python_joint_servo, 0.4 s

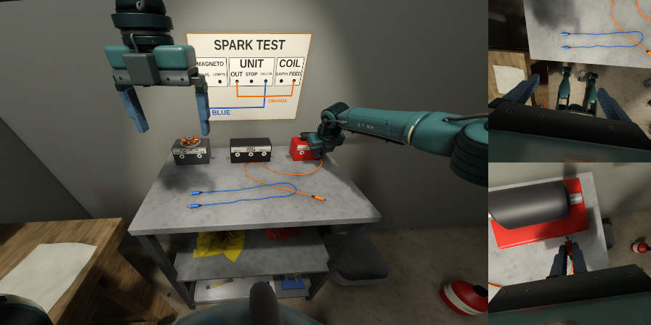R joints 101 23 -116 54 -87 62 -157, 690 -242 52, 38 -12 -92, 14 -97 18, 11. L joints 143 38 -111 100 -48 97 -123, 383 164 293, 0 0 -100, 0 -100 0, 110. Torso joints 335. Camera 116 8 418, 80 7 -60, 9 -100 0
right.servo_j([1.756, 0.401, -2.027, 0.944, -1.519, 1.090, -2.746])
right.gripper.move(0.011)
left.servo_j([2.497, 0.661, -1.940, 1.748, -0.839, 1.696, -2.144])
left.gripper.move(0.110)
torso.move(0.335)

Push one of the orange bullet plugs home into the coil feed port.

right.servo_j([1.730, 0.354, -2.010, 0.844, -1.499, 1.100, -2.800])
right.gripper.move(0.000)
left.servo_j([2.494, 0.659, -1.941, 1.744, -0.840, 1.696, -2.146])
